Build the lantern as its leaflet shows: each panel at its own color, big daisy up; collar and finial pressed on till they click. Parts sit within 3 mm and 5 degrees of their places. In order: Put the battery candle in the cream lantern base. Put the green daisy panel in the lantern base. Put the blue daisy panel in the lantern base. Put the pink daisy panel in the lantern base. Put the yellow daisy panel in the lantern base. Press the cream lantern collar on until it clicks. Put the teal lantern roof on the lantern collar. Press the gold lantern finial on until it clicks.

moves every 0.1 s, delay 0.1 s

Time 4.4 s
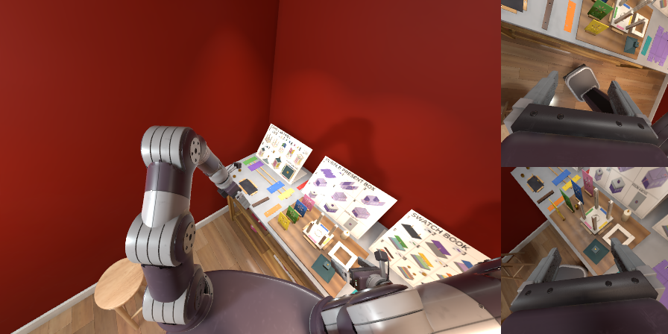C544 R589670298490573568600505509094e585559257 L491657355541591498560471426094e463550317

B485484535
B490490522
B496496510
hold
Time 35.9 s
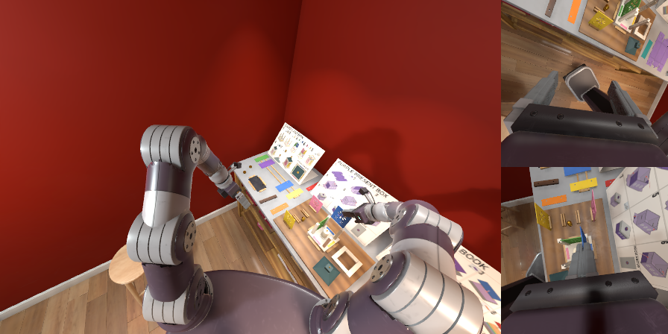C545 R612678351473585546586500550001e591584287 L491657354541591497560470426094e463550313

hold
hold
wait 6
R498499500
R497500501
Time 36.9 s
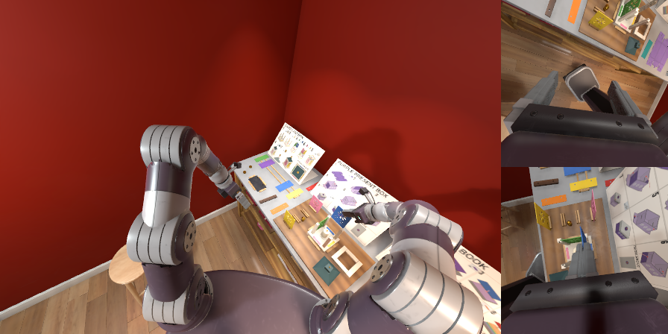C545 R612678351473585546586500550001e591584287 L491657354541591497560471426094e463550313

R497502500
R499503500
R499503499
R499503499
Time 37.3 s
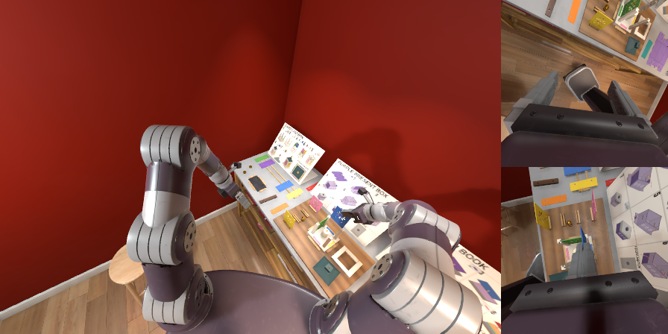C545 R611679351473585546586500550001e591584288 L491657354541591497560471426094e463550313

R499504499
R499504499
R499502499
hold
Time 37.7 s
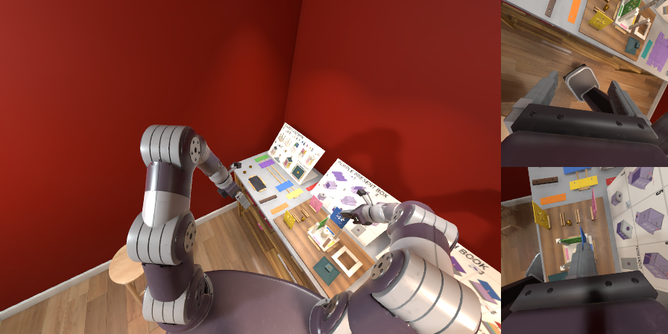C545 R611681351473585546586500550001e591586288 L491657354541591497560471426094e463550313

hold
R499506499
R499514499
R500522499
R500527499
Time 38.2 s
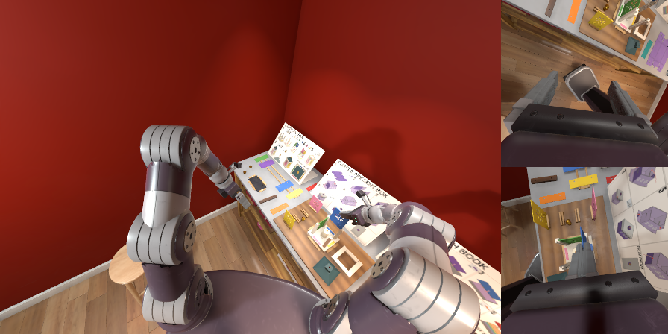C545 R611684351473585546586500550001e592588289 L491657354541591497560471426094e463550313

R499529499
R499530498500500500500
R499529498
R499527498
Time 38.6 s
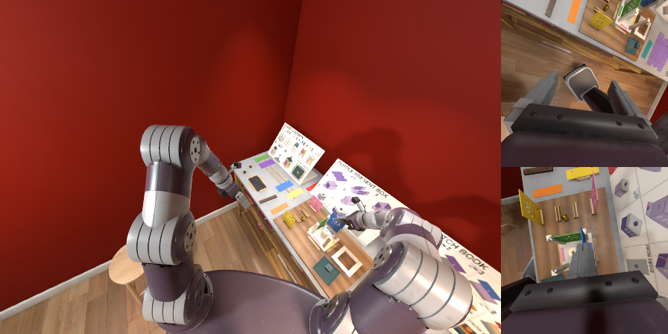C545 R611698351472585545586501551001e595599291 L491657354541591497560471426094e463550313

R499521498
R499514498
R499508499
R499504499500500500517
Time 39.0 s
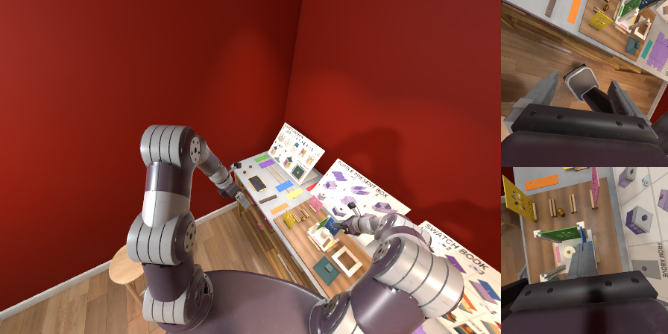C545 R611706351473585546586501551001e596605292 L491657354541591497560471426094e463550313

hold
hold
hold
hold
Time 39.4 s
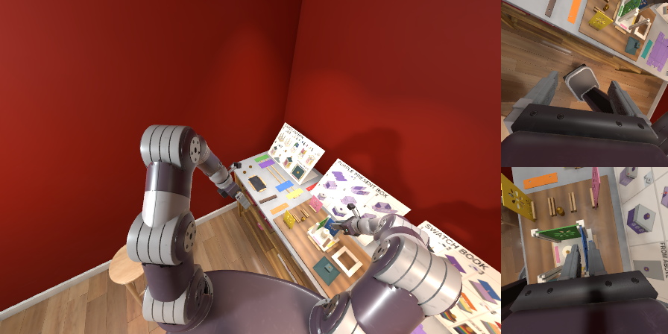C545 R611707351472585545586501551018e596605293 L491657354541591497560471426094e463550313

hold
R499489499
R499478501500500500503
R496468509
R493466519500500500505
R489479534
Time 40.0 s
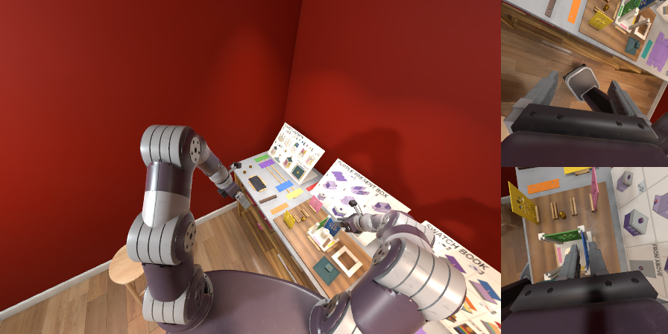C545 R611700353473585546586501550021e594599292 L491657354541591497560471426094e463550313

R486495546500499500506
R485504552e492523528 Le500499501
R485506553501500500504
R485506550
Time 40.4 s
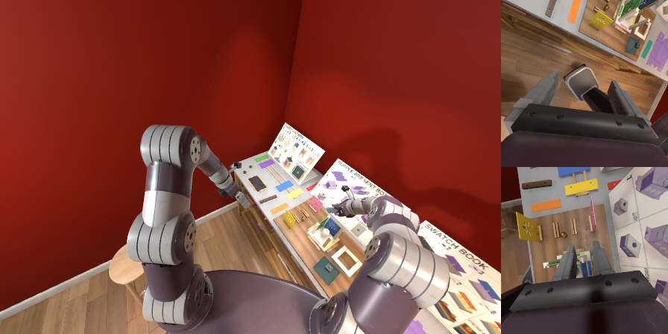C545 R606696370472585545586501551032e592601302 L491657354541591497560471426094e463550313

R486506545
R490506533
R493507521
R497505510
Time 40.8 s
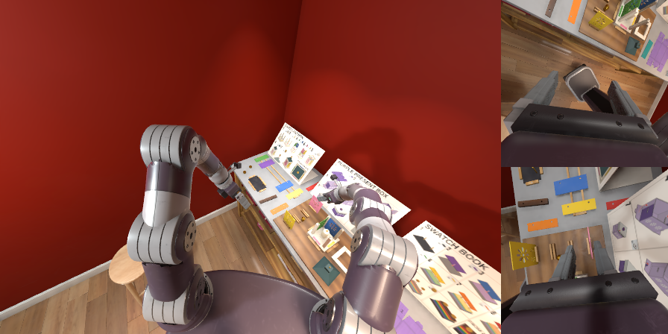C545 R601700389473585545586501551036e588613312 L491657354541591497560471426094e463550313

R499503502501501499503
hold
R500499499501500500500
hold
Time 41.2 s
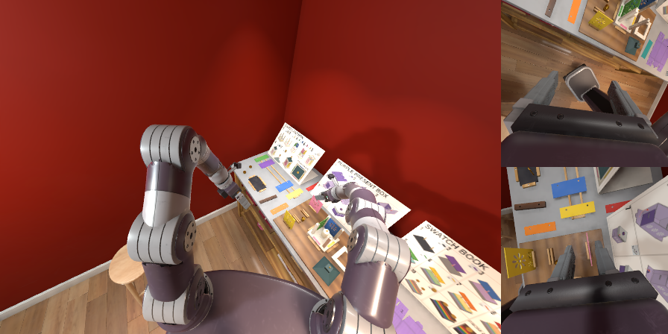C545 R600701391474585545586500550039e588615313 L491657354541591497560471426094e463550313

hold
hold
hold
R501508499500500500487
R502517499500500500482
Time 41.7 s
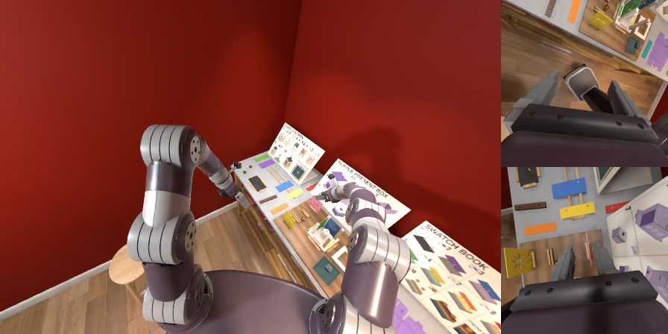C545 R600701391473585546586500551039e588615313 L491657354541591497560470426094e463550313

R502524499
R501524499
R500519498
R499510499
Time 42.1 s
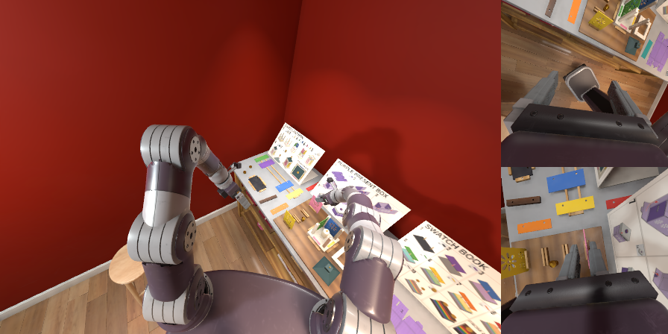C545 R601711391473585545586501551021e589625313 L491657354541591497560471426094e463550313

R499504499
hold
hold
R499499499500500500479
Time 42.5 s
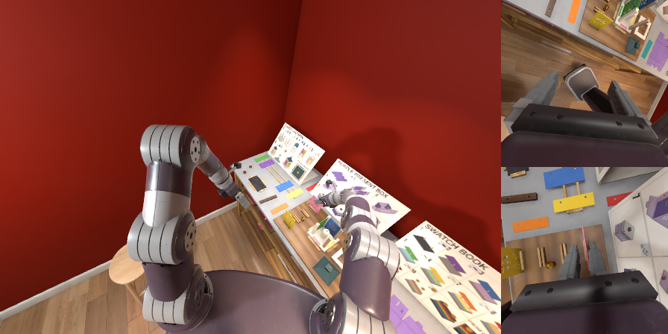C545 R601713391473585546586500551021e589627313 L491657354541591497560471426094e463550313

hold
hold
hold
hold
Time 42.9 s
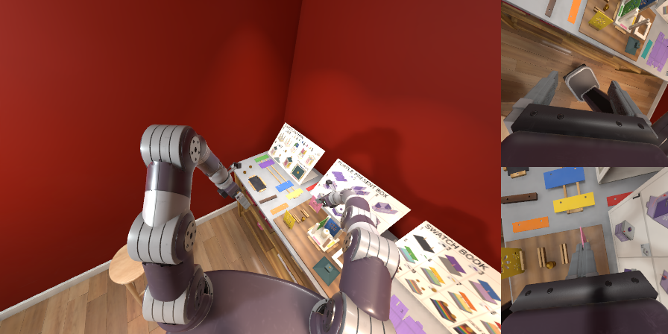C545 R601713391473585546586501551001e589627313 L491657354541591497560470426094e463550313

hold
R500490499
R500479499
R500465499
R499457497
R498451493
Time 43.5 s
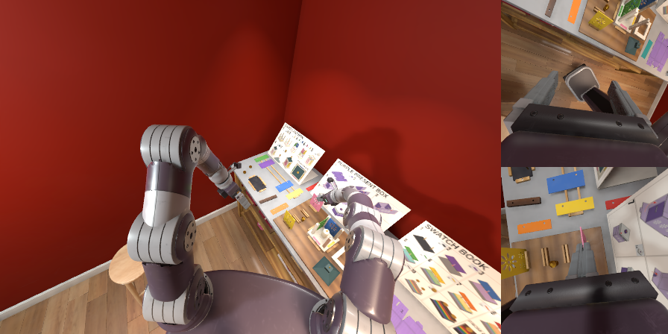C545 R601706391473585546586500550001e589619313 L491657354541591497560470426094e463550313

R497450487e496456489 Le499501501
R495453478
R494460469
R492469460
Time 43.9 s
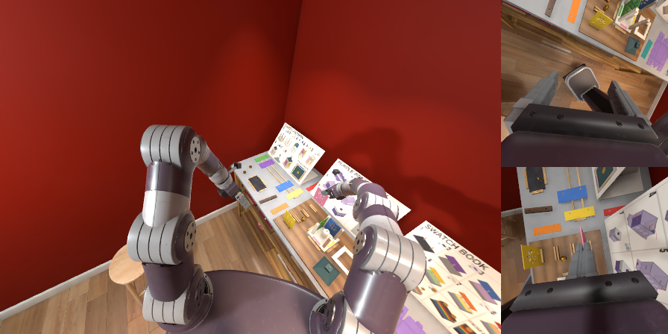C545 R601687386473585546587500550001e587600308 L491657354541591497560470426094e463550313

R491478453
R491487449499499500500
R491492448
R491494448
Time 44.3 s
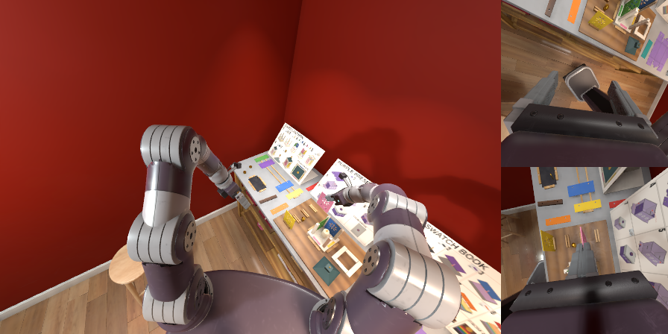C545 R597677366474584547586499550001e583582293 L491657354541591497560470426094e463550313

R490495448
R490496451
R491498456
R494504470
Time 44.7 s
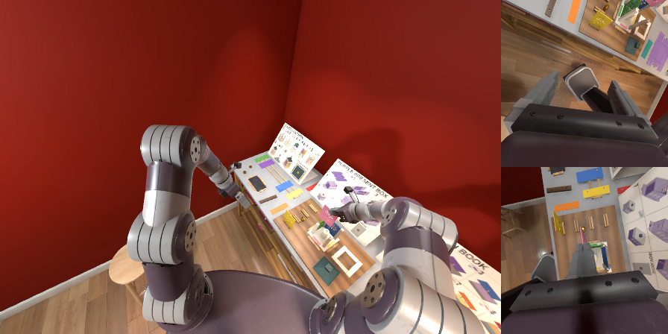C545 R594675348474584547586499550001e580576283 L491657354541591497560470426094e463550313

R497511485
R499510495
R500505498499500500500
hold
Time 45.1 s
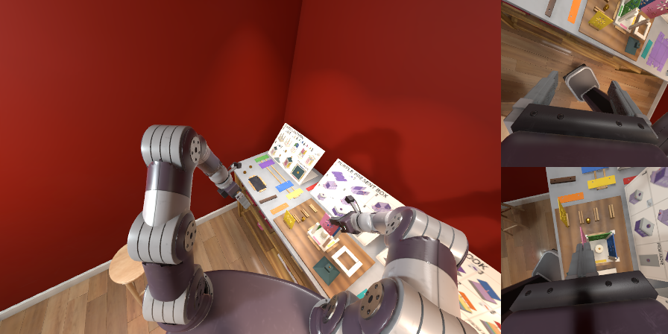C545 R593678341473585546586500551001e580576280 L491657354541591497560470426094e463550313

hold
hold
hold
hold
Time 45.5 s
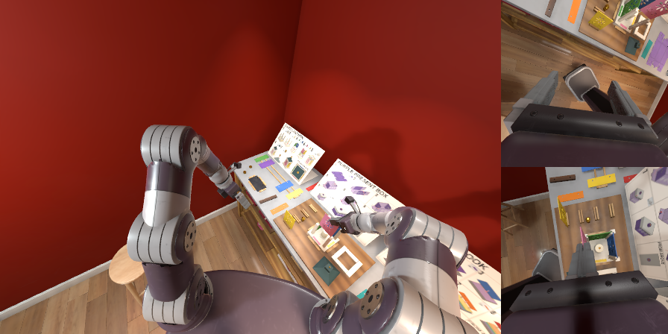C545 R593678341473585546586500551001e580576280 L491657354541591497560471426094e463550313

hold
hold
hold
R499500500
R500501501500500501500
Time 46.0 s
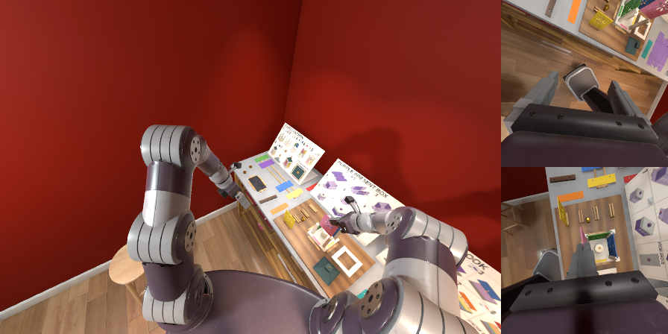C545 R593678341473585546586500551001e580576280 L491657354541591497560470426094e463550313

R500502500
R500502499
R500503499
R500503499
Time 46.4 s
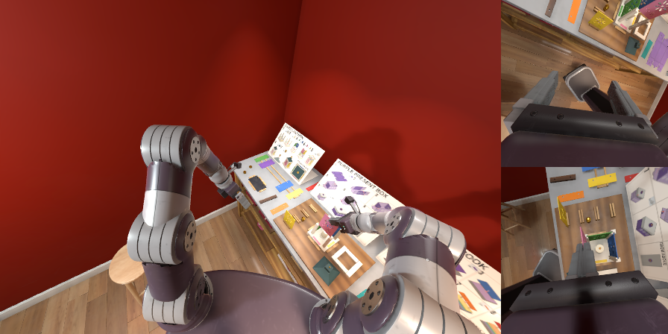C545 R593679341472585545586501551001e580577281 L491657354541591497560470426094e463550313

R499504499
R499504499
R499503499
hold
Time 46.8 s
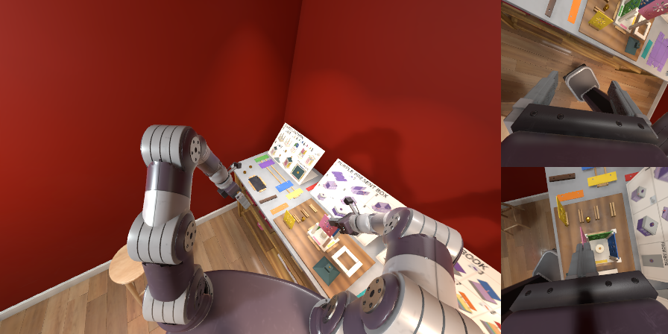C545 R593681341472585546586501551001e581579281 L491657354541591497560471426094e463550313

hold
hold
R499506499
R499514499
R500522499e508515508
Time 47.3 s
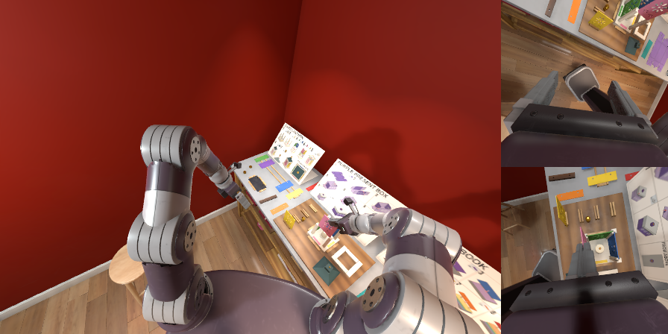C545 R593682341472585545586501551001e581580282 L491657354541591497560471426094e463550313

R500527499e509517511
R500529499
R499530498
R499529498
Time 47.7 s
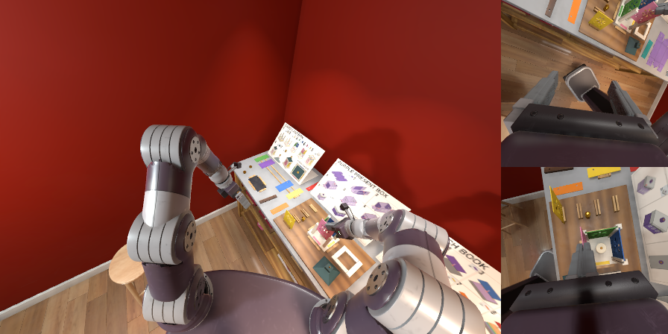C545 R593695341472585545586501551001e585589286 L491657354541591497560471426094e463550313

R499527498
R499521498
R499514498e505511505
R499508499e505506505
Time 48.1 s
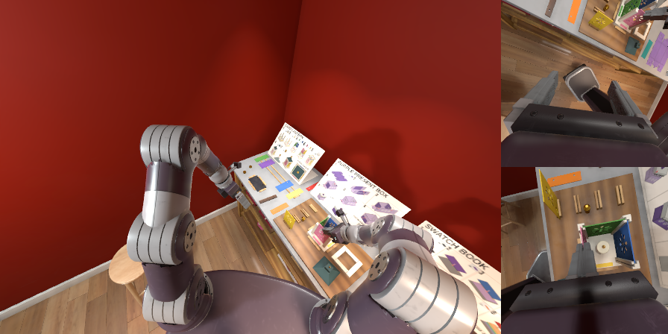C545 R593704341472585546586501551001e586596287 L491657354541591497560471426094e463550313

R499504499500500500517
hold
hold
R500499499
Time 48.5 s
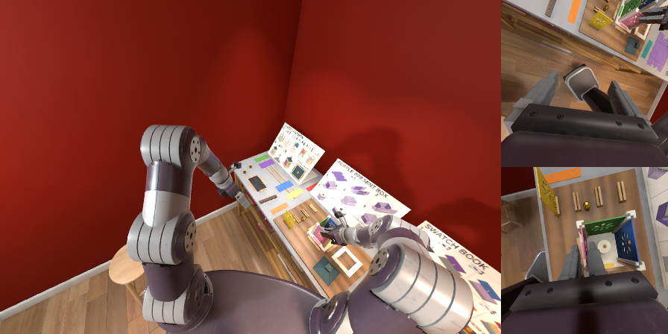C545 R593707341472585546586501551018e587598289 L491657354541591497560471426094e463550313

hold
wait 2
R499491499
R498481500
R494471503
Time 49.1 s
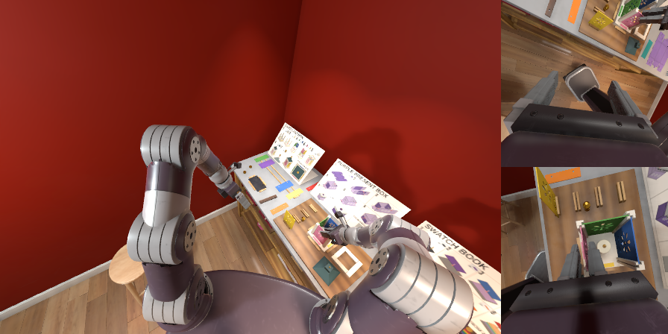C545 R593705341472585546586501551018e587595288 L491657354541591497560470426094e463550313

R488467506500500500506
R476476514
R464490522500500500505
R458500526
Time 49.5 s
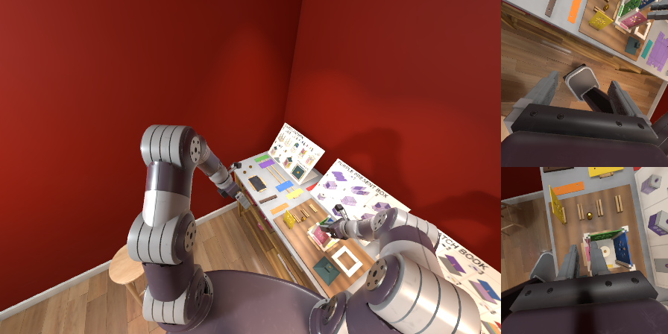C545 R588695344473585546586501550024e582587288 L491657354541591497560471426094e463550313

R458503527501499500504
R458505527
R458505526501500500504
R460504524
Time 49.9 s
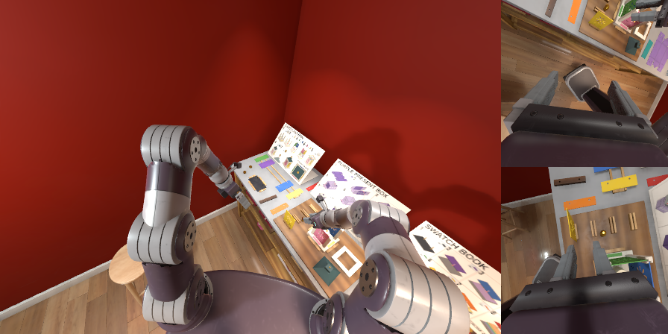C545 R571697355473585545586500551033e573589294 L491657354541591497560471426094e463550313

R464504521
R474506515
R485507509
R493505504
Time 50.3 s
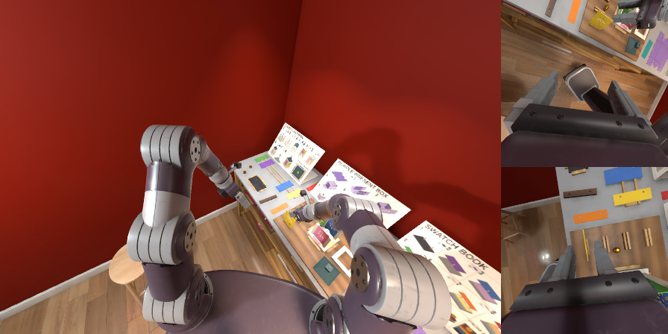C545 R557700364473585546586500551037e564593300 L491657354541591497560471426094e464550313

hold
R500500499
hold
hold
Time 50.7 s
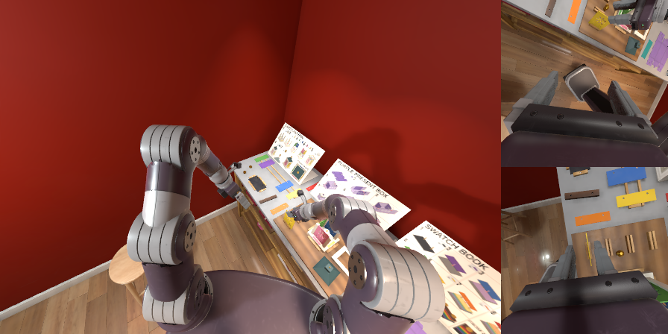C545 R555701365473585546586500551037e564594301 L491657354541591497560470426094e463550313

hold
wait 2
R501499499
hold
hold
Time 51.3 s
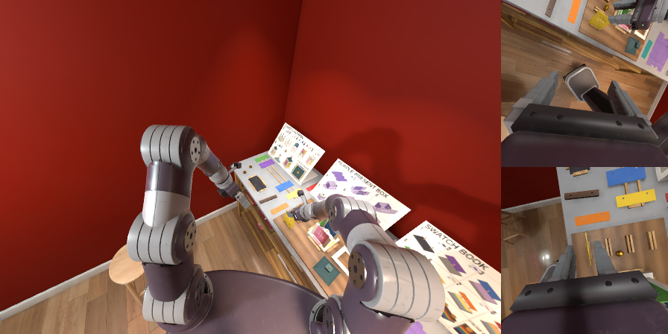C545 R556701365473585546586500551037e564594301 L491657354541591497560470426094e463550313

hold
R500509499500500500489
R501519499500500500484
R501525499
R501524499
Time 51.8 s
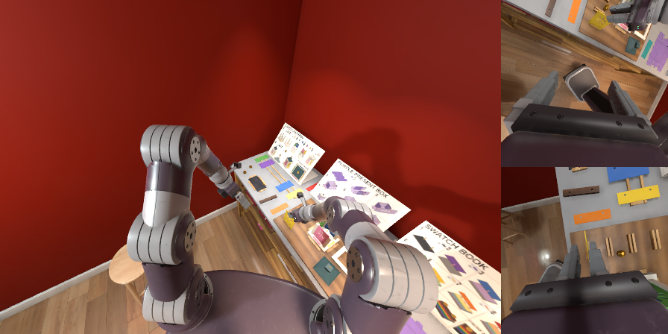C545 R556707365473585546586500551021e564600302 L491657354541591497560471426094e463550313

R501518498
R500510498
R500504498
hold
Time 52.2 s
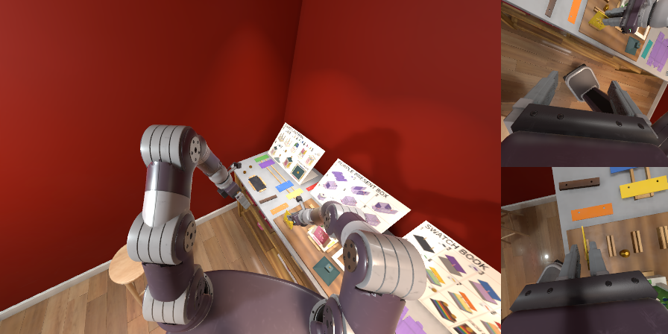C545 R556713365473585546586500551021e564605302 L491657354541591497560470426094e463550313

hold
R500499499500500500479
hold
hold
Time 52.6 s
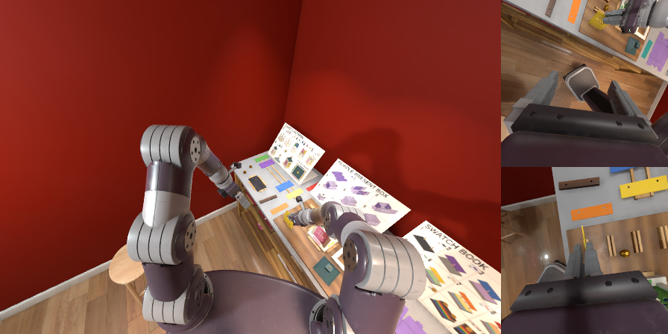C545 R556713365473585546586500551002e565605302 L491657354541591497560470426094e463550313

hold
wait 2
R500490500
R500480500499502499500
R501472500498508498500
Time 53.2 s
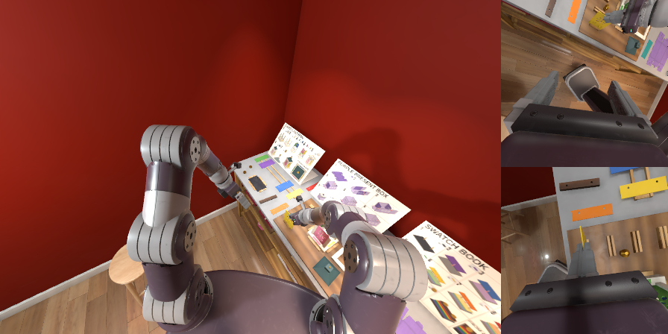C545 R556709365473585545587501550001e564601302 L491657354541591497560470426094e463550313

R502470499496515498500
R503468498495518498500
R504467497495519498500
R507466496495519499500
